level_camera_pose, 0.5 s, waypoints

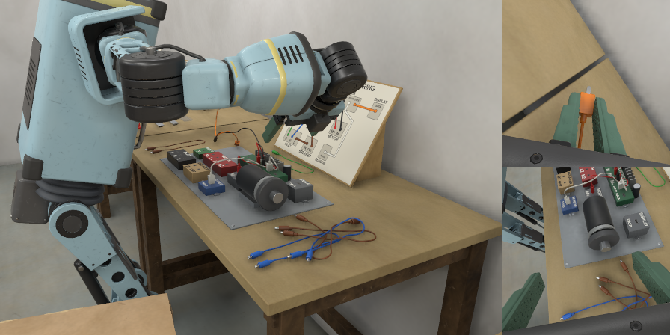R 82 268 915, -33 71 63, 89 1 45, 100. L -124 424 1839, 63 52 58, 77 -47 -42, 16. Base. Camera 518, 0 35 94, 100 0 0
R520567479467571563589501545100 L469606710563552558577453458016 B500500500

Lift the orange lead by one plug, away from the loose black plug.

L469608710563552557577453457000
